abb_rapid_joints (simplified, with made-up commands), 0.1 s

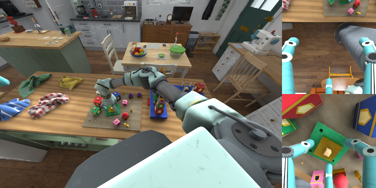R joints 77 6 -103 67 -122 85 -37, 544 -4 44, 0 0 -100, -25 -97 0, 78, tips 0 -47 147, 41 24 147, -41 23 147. L joints 136 49 -94 104 -109 144 -85, 371 261 532, 0 0 -100, 0 -100 0, 142, tips 0 82 147, 71 -41 147, -71 -41 147. Torso joints 500. Base. Head -26 49. Camera 97 -32 671, 58 -29 -76, -44 -90 0
T_ROB_R: MoveAbsJ [76.6,6.2,-102.9,67.0,-122.1,85.3,-37.0], v10, fine, tool0;
T_ROB_R: g_MoveTo 77.9;
T_ROB_R: Set_thumb [0.0,-46.6,146.6];
T_ROB_R: Set_index [41.0,23.7,146.8];
T_ROB_R: Set_middle [-40.7,23.3,146.5];
T_ROB_L: MoveAbsJ [136.1,48.7,-94.1,104.2,-108.5,144.0,-85.2], v10, fine, tool0;
T_ROB_L: g_MoveTo 142.1;
T_ROB_L: Set_thumb [0.0,82.0,146.6];
T_ROB_L: Set_index [71.1,-41.1,146.5];
T_ROB_L: Set_middle [-71.1,-41.0,146.5];
Set_torso [499.9];
Set_base [0.0,0.0,0.0];
Set_head [-25.9,49.4];

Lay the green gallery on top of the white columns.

T_ROB_R: MoveAbsJ [75.9,6.1,-103.0,66.4,-122.3,84.5,-36.9], v60, fine, tool0;
T_ROB_R: g_MoveTo 78.4;
T_ROB_R: Set_thumb [0.0,-46.5,146.6];
T_ROB_R: Set_index [41.4,24.1,147.3];
T_ROB_R: Set_middle [-41.4,23.8,147.2];
Set_base [0.1,0.1,0.0];
Set_head [-25.8,49.4];
